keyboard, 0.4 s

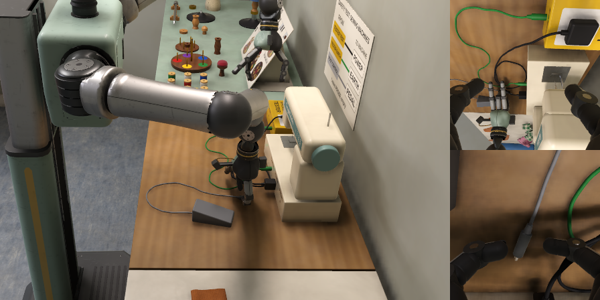R 106 937 1213, -1 100 5, -22 -5 97, 34, tips 0 -26 129, 23 103 129, 0 26 131, -23 102 130. L 178 726 1579, 0 92 -40, 100 0 1, 89, tips 0 54 145, 23 -103 129, 0 -53 147, -23 -103 129. Base. Camera 953, 3 54 84, 100 -6 0

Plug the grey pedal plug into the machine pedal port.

R> f16 x11 thumb 0 3 0 middle 0 -6 0
